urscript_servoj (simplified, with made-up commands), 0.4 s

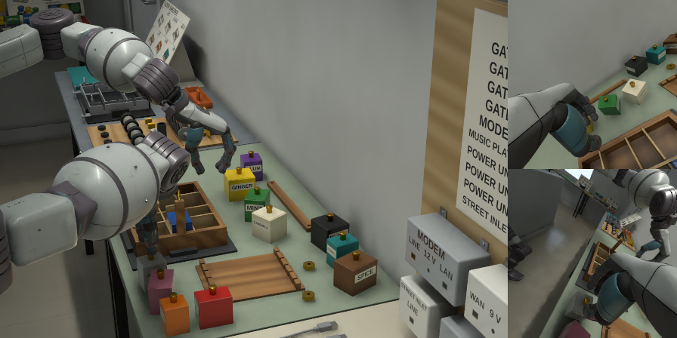R joints 135 71 -105 118 120 -59 -48, 586 -240 960, 0 0 -100, 7 100 0, 31, tips 22 32 153, 33 84 154, 10 83 155. L joints 132 34 -100 105 61 -74 78, 794 33 983, -1 1 -100, -100 -2 1, 31, tips 21 -32 153, 34 -84 155, 9 -84 155. Torso joints 377. Base. Camera 364 -1605 1708, 29 87 -40, 95 -32 -2
right: servoj([2.3511, 1.2352, -1.8362, 2.0571, 2.0891, -1.0224, -0.8460])
right: rq_move(188)
right: set_thumb([0.022, 0.032, 0.153])
right: set_index([0.033, 0.084, 0.154])
right: set_middle([0.010, 0.083, 0.155])
left: servoj([2.3002, 0.5938, -1.7435, 1.8304, 1.0705, -1.2946, 1.3577])
left: rq_move(188)
left: set_thumb([0.021, -0.032, 0.153])
left: set_index([0.034, -0.084, 0.155])
left: set_middle([0.009, -0.084, 0.155])
set_torso([0.377])
set_base([0.000, 0.000, 0.0000])

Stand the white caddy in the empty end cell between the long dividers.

right: servoj([2.3565, 1.2360, -1.8332, 2.0581, 2.0909, -1.0270, -0.8432])
right: rq_move(187)
right: set_thumb([0.021, 0.032, 0.153])
right: set_index([0.033, 0.085, 0.155])
left: servoj([2.2891, 0.6639, -1.7531, 1.6601, 1.1058, -1.1762, 1.1565])
left: rq_move(187)
left: set_thumb([0.022, -0.032, 0.153])
set_torso([0.375])
set_base([0.000, 0.000, 0.0002])
